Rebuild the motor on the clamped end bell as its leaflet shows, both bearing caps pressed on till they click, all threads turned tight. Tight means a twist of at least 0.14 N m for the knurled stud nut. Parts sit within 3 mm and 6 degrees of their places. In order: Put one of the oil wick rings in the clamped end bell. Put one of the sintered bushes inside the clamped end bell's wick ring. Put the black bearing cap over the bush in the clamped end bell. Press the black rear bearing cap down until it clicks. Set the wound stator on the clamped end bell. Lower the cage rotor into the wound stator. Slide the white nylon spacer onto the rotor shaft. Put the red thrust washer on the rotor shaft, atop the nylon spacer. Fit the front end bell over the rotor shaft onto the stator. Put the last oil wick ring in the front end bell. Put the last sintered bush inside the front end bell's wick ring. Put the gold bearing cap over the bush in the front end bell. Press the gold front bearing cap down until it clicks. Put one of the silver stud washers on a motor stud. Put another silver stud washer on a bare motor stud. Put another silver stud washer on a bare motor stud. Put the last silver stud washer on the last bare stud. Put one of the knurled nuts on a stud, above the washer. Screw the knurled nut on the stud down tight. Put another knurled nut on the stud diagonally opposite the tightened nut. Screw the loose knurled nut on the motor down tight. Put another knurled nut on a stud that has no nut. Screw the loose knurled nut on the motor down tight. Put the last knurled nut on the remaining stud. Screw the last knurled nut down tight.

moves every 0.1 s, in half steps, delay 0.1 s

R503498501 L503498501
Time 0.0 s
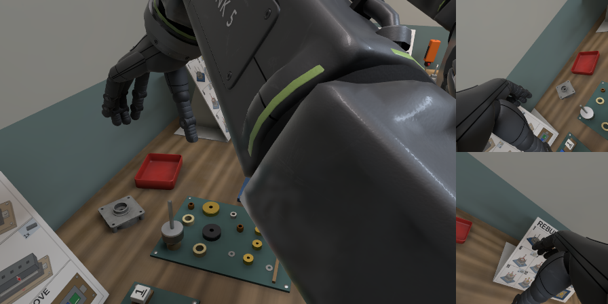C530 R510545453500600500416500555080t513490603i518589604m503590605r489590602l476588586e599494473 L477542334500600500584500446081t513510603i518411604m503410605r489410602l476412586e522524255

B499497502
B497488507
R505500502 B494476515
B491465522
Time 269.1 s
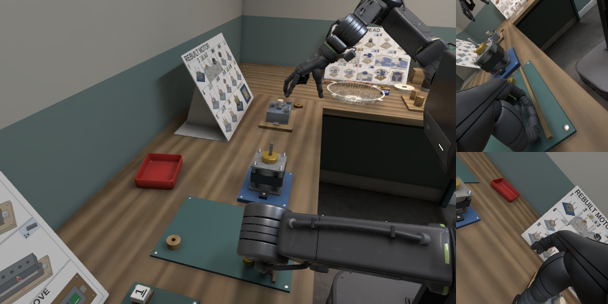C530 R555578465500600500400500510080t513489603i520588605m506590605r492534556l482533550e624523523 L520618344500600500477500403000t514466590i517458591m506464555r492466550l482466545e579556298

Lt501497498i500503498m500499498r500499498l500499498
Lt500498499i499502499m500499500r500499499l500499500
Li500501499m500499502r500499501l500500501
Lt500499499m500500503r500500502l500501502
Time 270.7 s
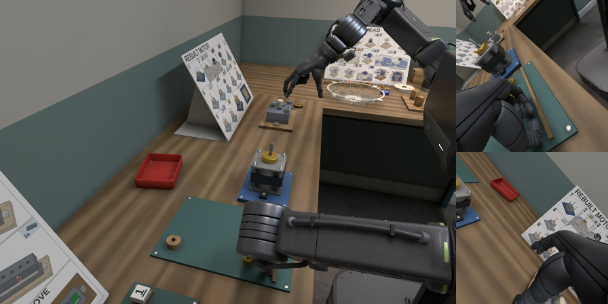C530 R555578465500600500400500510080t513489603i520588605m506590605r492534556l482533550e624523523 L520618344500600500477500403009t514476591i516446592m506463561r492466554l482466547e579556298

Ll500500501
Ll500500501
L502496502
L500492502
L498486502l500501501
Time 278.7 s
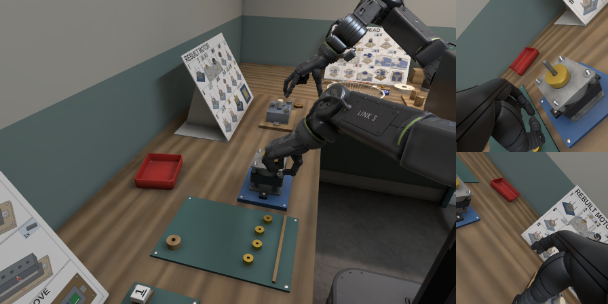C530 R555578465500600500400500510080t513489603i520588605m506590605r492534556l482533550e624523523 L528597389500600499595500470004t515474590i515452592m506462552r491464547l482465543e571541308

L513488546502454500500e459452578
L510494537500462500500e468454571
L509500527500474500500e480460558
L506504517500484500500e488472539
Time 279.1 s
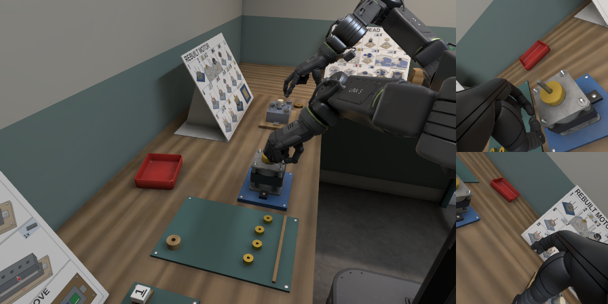C530 R555578465500600500400500510080t513489603i520588605m506590605r492534556l482533550e624523523 L529596396500600500600500494004t515474590i515452592m506462552r491464547l482465543e564534320

L503506508e493482525
Le497490514
hold
hold
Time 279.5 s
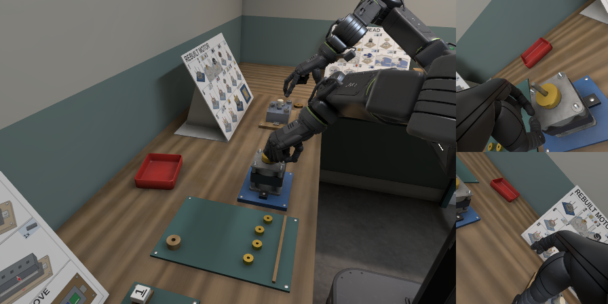C530 R555578465500600500400500510080t513489603i520588605m506590605r492534556l482533550e624523523 L530597398500600500600500499004t515474590i515452592m506462552r491464547l482465543e562530325

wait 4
L502500498
hold
hold
L502502498
L502504500
L502506500t500494498
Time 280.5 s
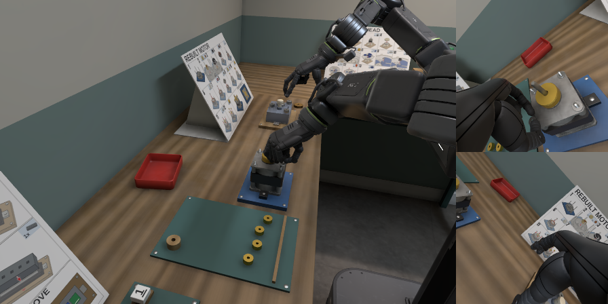C530 R555578465500600500400500510080t513489603i520588605m506590605r492534556l482533550e624523523 L530597398500600500600500499004t515474590i515452592m506462552r491464547l482465543e562530325

L504506500
L502504500
L502504500
L500502500
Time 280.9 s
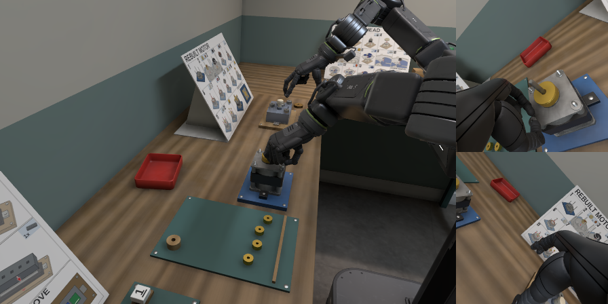C530 R555578465500600500400500510080t513489603i520588605m506590605r492534556l482533550e624523523 L530598398500600500600500499004t514474591i516453591m506462552r491464547l482465543e562531325

hold
L500500498
L502502498
hold
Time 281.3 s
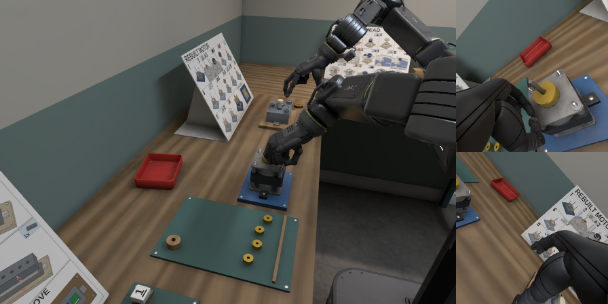C530 R555578465500600500400500510080t513489603i520588605m506590605r492534556l482533550e624523523 L530598398500600500600500499004t514475591i516454590m506462552r491464547l482465543e562531325

hold
Lt501492497i501505498
hold
hold
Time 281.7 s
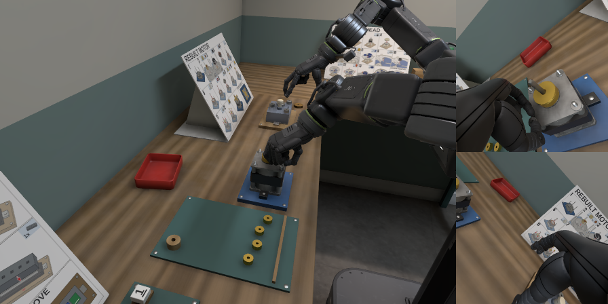C530 R555578465500600500400500510080t513489603i520588605m506590605r492534556l482533550e624523523 L530598398500600500600500499004t514474592i516454590m506462552r491464547l482465543e562531325

L502498500
L502494500
L502496500
L502498500
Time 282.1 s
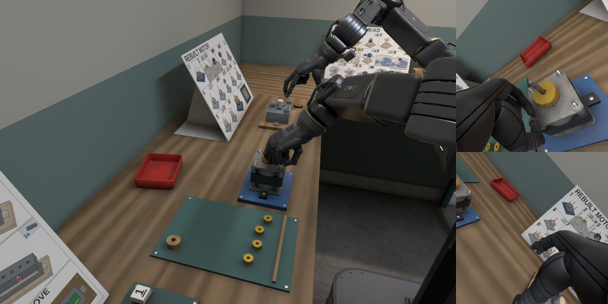C530 R555578465500600500400500510080t513489603i520588605m506590605r492534556l482533550e624523523 L530598398500600500600500499004t514474592i516454591m506462552r491464547l482465543e562531325

hold
L502502500t501492496
L500502500
hold
L500500498
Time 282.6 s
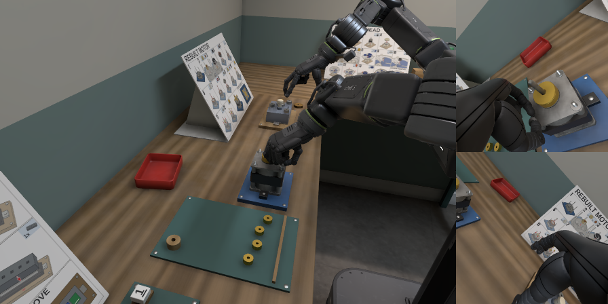C530 R555578465500600500400500510080t513489603i520588605m506590605r492534556l482533550e624523523 L530598398500600500600500499004t514474592i516453591m506462552r491464547l482465543e562531325

L502500498
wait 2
L502500500
hold
Lt501491495i500504498
hold
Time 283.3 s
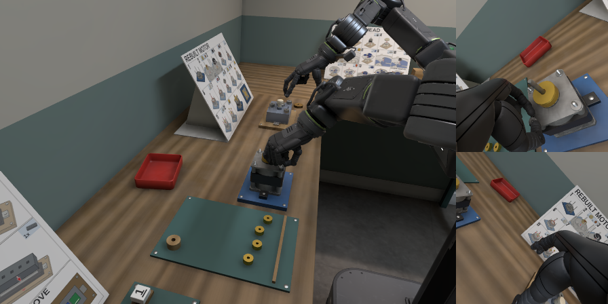C530 R555578465500600500400500510080t513489603i520588605m506590605r492534556l482533550e624523523 L529599398500600500600500499004t514474592i516453591m506462552r491464547l482465543e562531325

hold
L502502500
L502504500
L502506500
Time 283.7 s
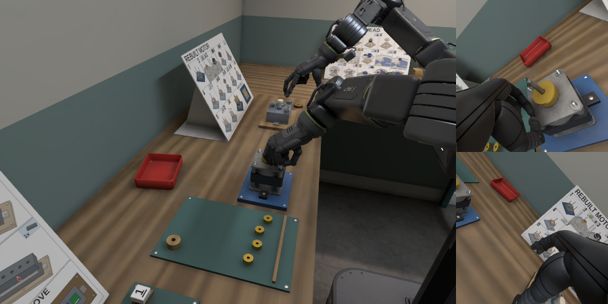C530 R555578465500600500400500510080t513489603i520588605m506590605r492534556l482533550e624523523 L529599398500600500600500499004t515473591i515452592m506462552r491464547l482465543e562531325

L502506500t501495498i501505498
Lt500498499i500502499
Lt500501500i500499500
Lt500502500i500498500
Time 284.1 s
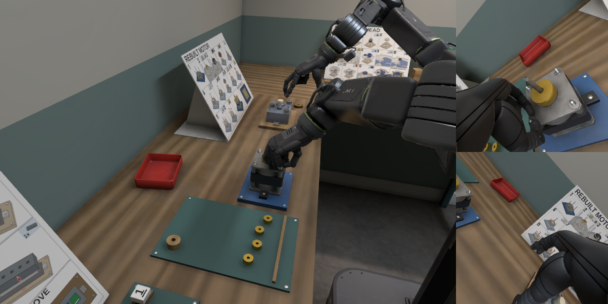C530 R555578465500600500400500510080t513489603i520588605m506590605r492534556l482533550e624523523 L529600398500600500600500499004t515473591i515452592m506462552r491464547l482465543e561532326

Lt500503500i500497500
Lt500505500i499493500m500501503r500501502l500501502
Lt500503500m500502506r500502503l500501503
Lt500501500m500502506r500502506l500502505
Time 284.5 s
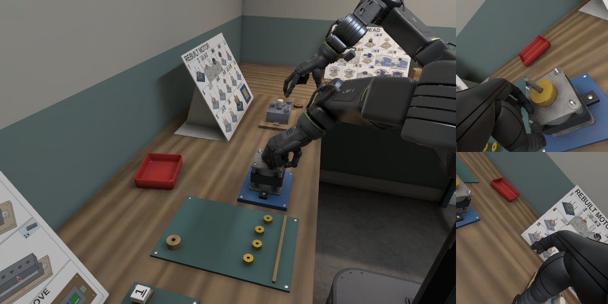C530 R555578465500600500400500510080t513489603i520588605m506590605r492534556l482533550e624523523 L529600398500600500600500499010t515477591i515447592m506462554r491464548l482465543e561532326

Lm500501506r500500504l500501503
Lm499500504r500500502l500500503
Lr500500502l501500501
Lm500499502l501500501
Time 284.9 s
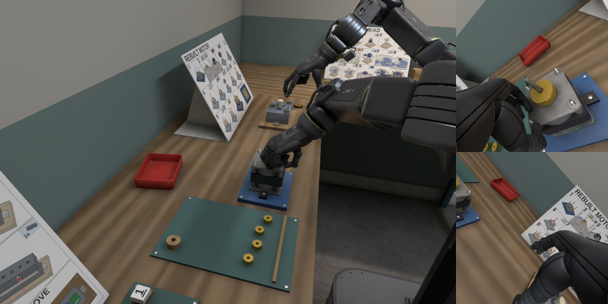C530 R555578465500600500400500510080t513489603i520588605m506590605r492534556l482533550e624523523 L529600398500600500600500499010t515477591i514445592m505464561r492466553l482466548e561532326

Ll500500501
Lr500500502l500500501
Ll500500501
L500494496
L499484490
L492480477t500503500i500496500l500500501
L484488458
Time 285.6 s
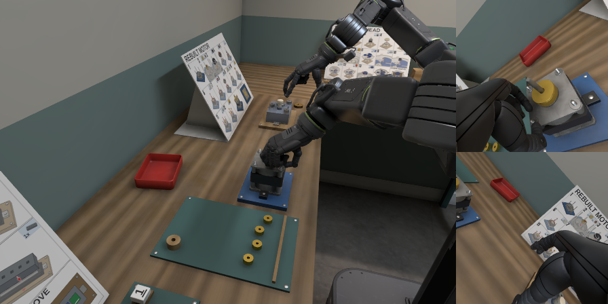C530 R555578465500600500400500510080t513489603i520588605m506590605r492534556l482533550e624523523 L529599398500600500600500499011t515477591i514444592m506463562r492466555l482467549e562532325

L475504433500498500500e530518443
L465526410e538534430
L459542393e545546422
L458552387500496502500e547564421
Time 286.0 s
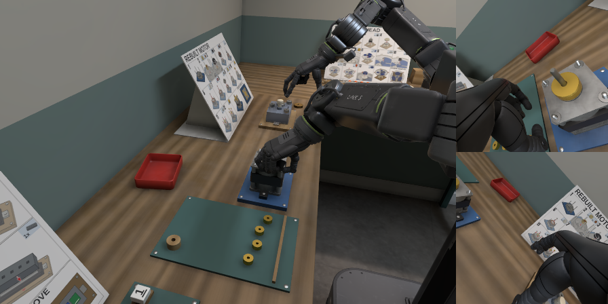C530 R555578465500600500400500510080t513489603i520588605m506590605r492534556l482533550e624523523 L525599388500600500600500499015t514480591i514441592m506463562r492466555l482467550e566534316

L461554395e544574428
L467550412498496502500e536574444
L475544433
L485538454
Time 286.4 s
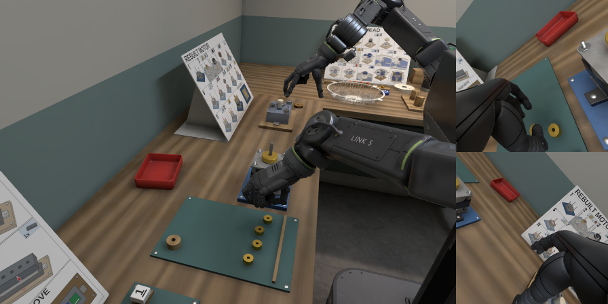C530 R555578465500600500400500510080t513489603i520588605m506590605r492534556l482533550e624523523 L519608371500600501600500501016t514480591i514441592m506463562r492466556l482467550e574545304

L493528473500498500500
L497516488500498500500
hold
hold
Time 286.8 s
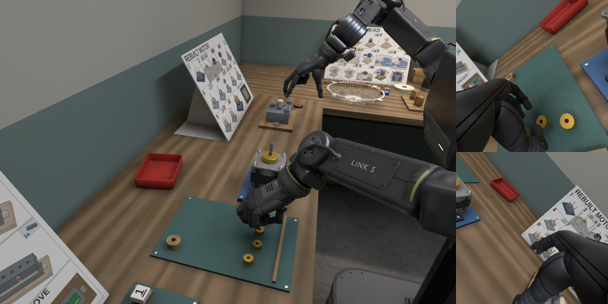C530 R555578465500600500400500510080t513489603i520588605m506590605r492534556l482533550e624523523 L516613365500600500600500502016t514480591i514441592m506463562r492466556l482467550e576550301

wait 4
L502498502
hold
hold
hold
L502506500
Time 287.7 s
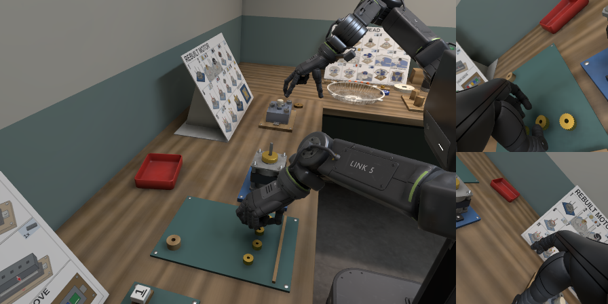C530 R555578465500600500400500510080t513489603i520588605m506590605r492534556l482533550e624523523 L516613365500600500600500502016t514480591i514441592m506463562r492466556l482467550e576550301

L504514500
L504522502e494514503
L504526502e494518503
L502524500
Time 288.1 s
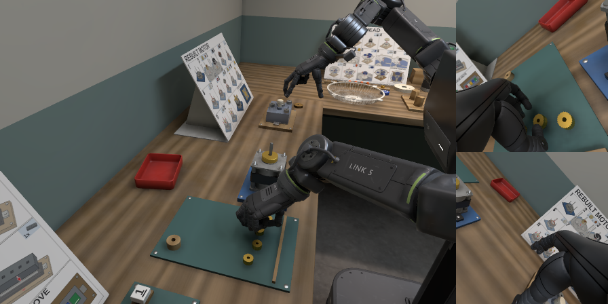C530 R555578465500600500400500510080t513489603i520588605m506590605r492534556l482533550e624523523 L516615365500600500600500502016t514480591i514441592m506463562r492466556l482467550e575551301

L502520500
hold
hold
hold
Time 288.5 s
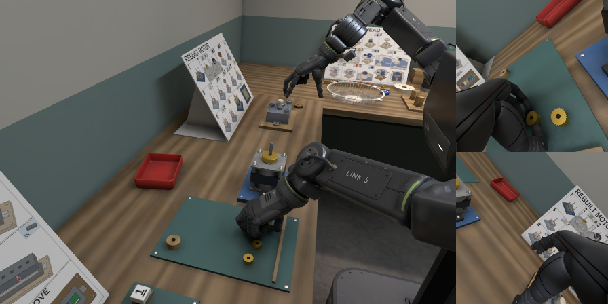C530 R555578465500600500400500510080t513489603i520588605m506590605r492534556l482533550e624523523 L516619366500600500600500502016t514480591i514441592m506463562r492466556l482467550e575553302

Lt500497500i500503500
Lt500495500i500505500
Li500505500
Li501505500
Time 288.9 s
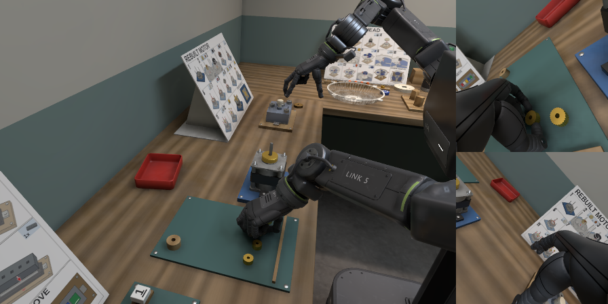C530 R555578465500600500400500510080t513489603i520588605m506590605r492534556l482533550e624523523 L516619366500600500600500502011t515477591i514444592m506463562r492466556l482467550e575553302

Li501505500
Lt500499500i501506500
Lt500501499i500502499
Lt500497498i500504497m500500498r500500498l501500498
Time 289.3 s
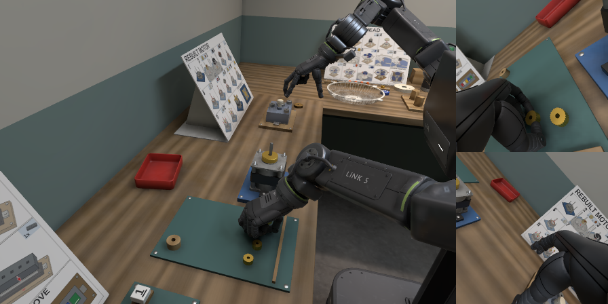C530 R555578465500600500400500510080t513489603i520588605m506590605r492534556l482533550e624523523 L516619366500600500600500502008t514476591i515448593m506463562r492466556l482467550e575553302

Lt501493497i501506496m500500497
Lt501493497i501505497r500500497
Lt501492497i501507497m500500497l501500498
Lm500500497r500500498
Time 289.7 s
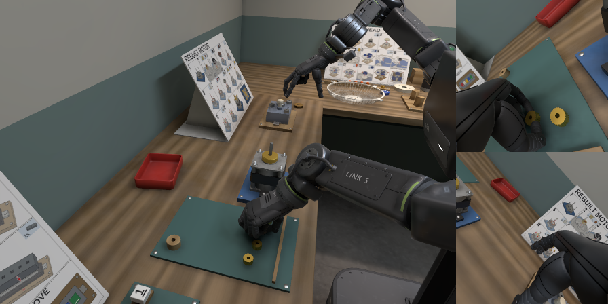C530 R555578465500600500400500510080t513489603i520588605m506590605r492534556l482533550e624523523 L516619366500600500600500502007t515475590i515448591m506463560r492466553l482467548e575553302

Lr500500498l500500498
Lm500500497r500500498l500500498
hold
Lm500500498r500500498l500500498
Lm500500498r500500498
L502492500
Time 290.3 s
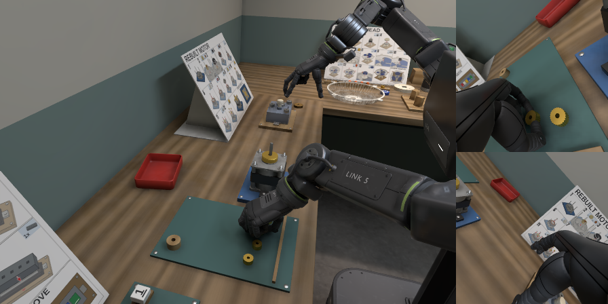C530 R555578465500600500400500510080t513489603i520588605m506590605r492534556l482533550e624523523 L516619366500600500600500502007t515475590i515448592m506463555r492466550l482467545e575553302

L502482500
L502466504m500499499r500499498l500499499
L503452508
L504432523
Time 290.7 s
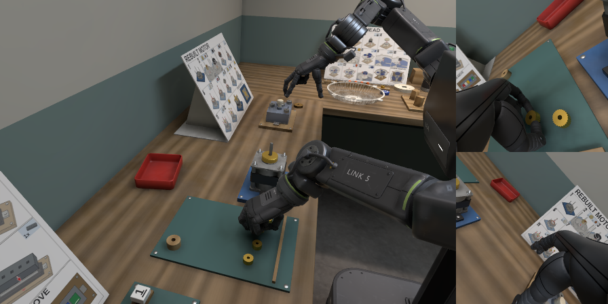C530 R555578465500600500400500510080t513489603i520588605m506590605r492534556l482533550e624523523 L516617366500600500600500502007t515475590i515448592m506463554r492466549l482466544e575553301

L505412543
L507402567
L508406591r500499499l500499499e451440561
L509414608e445420585
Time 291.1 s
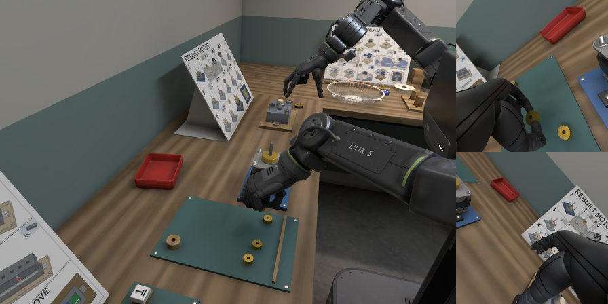C530 R555578465500600500400500510080t513489603i520588605m506590605r492534556l482533550e624523523 L517602373500600500600500502007t515475590i515448592m506462553r492465547l482466543e571546306

L509424618e449400601
L511428622e460392612
L511430622e471396618
L511438624e481404625
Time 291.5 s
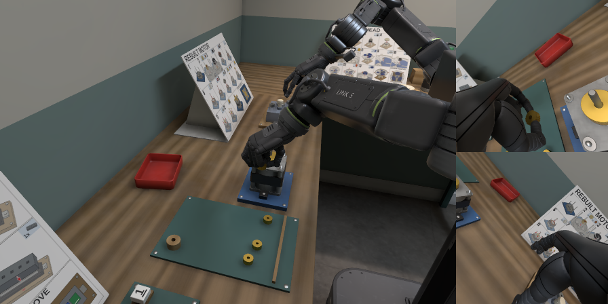C530 R554578465500600500400500510080t513489603i520588605m506590605r492534556l482533550e624523523 L518592390500600500600500502007t515475590i515448592m506462553r492464547l482465542e565534319

L511454626e482426627
L510486612e480458612
L507526581e477492586
L505552549
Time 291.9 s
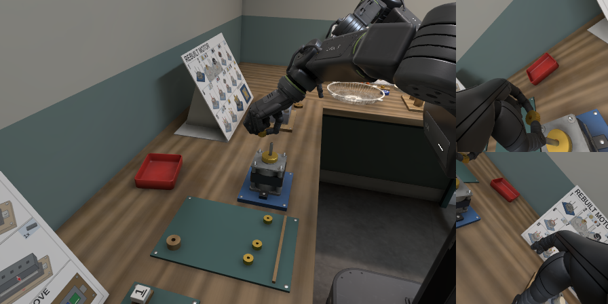C530 R555578465500600500400500510080t513489603i520588605m506590605r492534556l482533550e624523523 L519584410500600499600500502007t515475590i515448592m506462553r492464547l482465542e561520339

L504556521
L503548506
L504536500
L502524498
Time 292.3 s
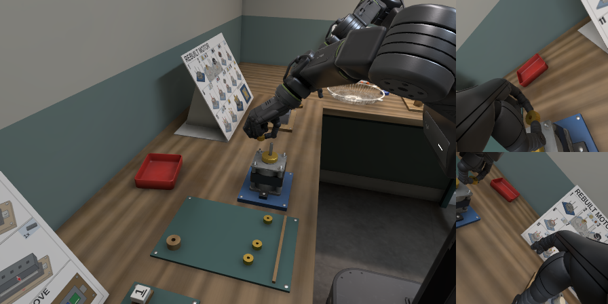C530 R555578465500600500400500510080t513489603i520588605m506590605r492534556l482533550e624523523 L519592416500600499600500502007t515475590i515448592m506462553r492464547l482465542e558523346

hold
hold
hold
hold
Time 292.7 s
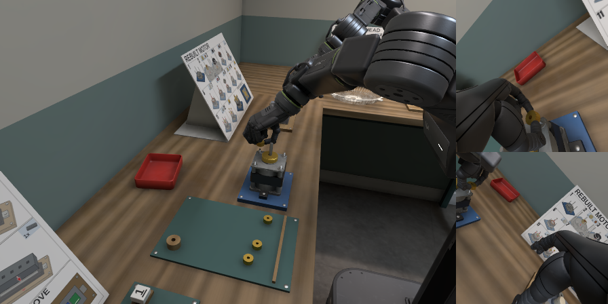C530 R555578465500600500400500510080t513489603i520588605m506590605r492534556l482533550e624523523 L519595416500600500600500502007t515475590i515448592m506462553r492464547l482465542e557524347

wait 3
L502500498
hold
hold
L502502498
L502506498
L502508498
L502508498
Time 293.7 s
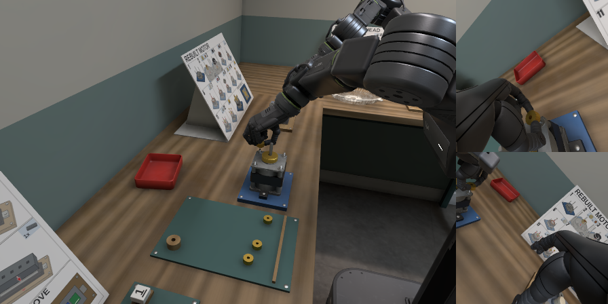C530 R555578465500600500400500510080t513489603i520588605m506590605r492534556l482533550e624523523 L519596416500600500600500502007t515475590i515448592m506462553r492464547l482465542e557525346

L502508498
L502506498
L502506498
L500506498
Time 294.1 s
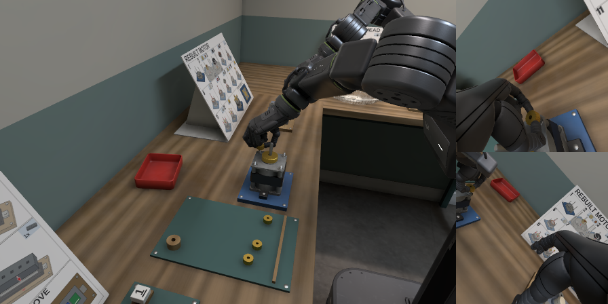C530 R555578465500600500400500510080t513489603i520588605m506590605r492534556l482533550e624523523 L519597416500600500600500502007t515475590i515448592m506462553r492464547l482465542e557525347

L500506498
hold
L502502498
hold
hold
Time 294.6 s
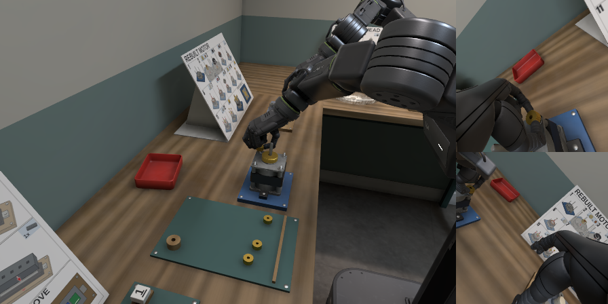C530 R555578465500600500400500510080t513489603i520588605m506590605r492534556l482533550e624523523 L519598416500600500600500502007t515475590i515448592m506462553r492464547l482465542e556526347

Lt500494498i501506497
Lt500498499i500502499
Lt500501500i500499500
Lt500502500
Lt500503500i500498500
Lt500503501i500497500
Lt499504500i499496500
Lt499502500i499496500m500501502r500500501l500500501
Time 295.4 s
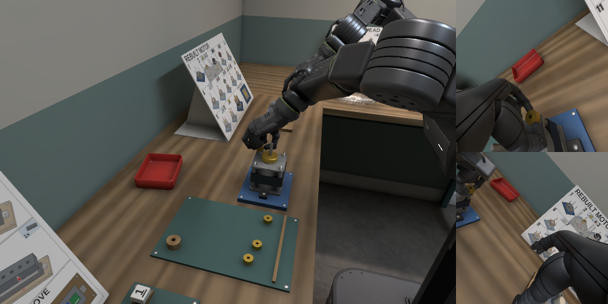C530 R555578465500600500400500510080t513489603i520588605m506590605r492534556l482533550e624523523 L519599416500600500600500502011t515478590i515446592m506462553r492464547l482465542e556526347

Lm500501505r500501503l500502504
Lm500502506r500502506l500501503
L502498502500498500500m500501506r500500504l501502505
L499498512492492499500m500500504r500501503l500500503
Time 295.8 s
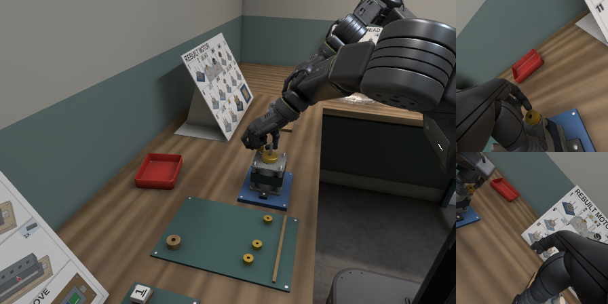C530 R555578465500600500400500510080t513489603i520588605m506590605r492534556l482533550e624523523 L519599416500600500600500502015t514480590i514442592m506463557r492465549l481466545e556526347

L495500524484484498500t500497500i500503500m500499503r500500504l501501504e495492566
L488502533478478498500t501495500i501505500e498486594
L480504534476474497500i501505500e503484607
L466504520476474497500i500505500e507486601
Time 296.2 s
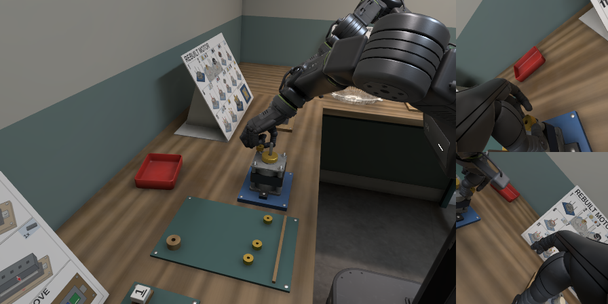C530 R555578465500600500400500510080t513489603i520588605m506590605r492534556l482533550e624523523 L518599419502600493600499509012t514478590i514444592m506463562r492466554l482467549e556525355

L460504502478474500500t500498500i500505500e509492583
L474502481484482500500t500498500i501505500e509492543
L499500468t500498500i501505500e507488507
L523498472t500497500i501505500e507484489
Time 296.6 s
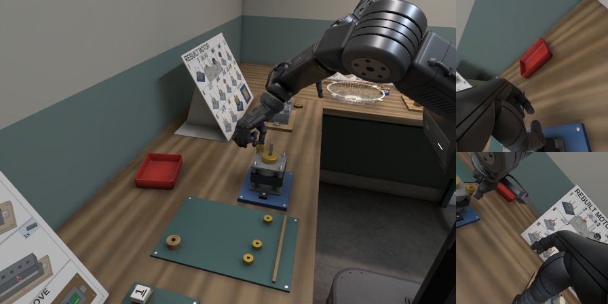C530 R555578466500600500400500510080t513489603i520588605m506590605r492534556l482533550e624523523 L513600419505598480597500524004t515474590i515451592m506463562r492466555l482467550e557522369

L538498482i500505500e507486489
L547498495t499497500i500505499e508486497
L552498500t497498501
L558498502t497498501
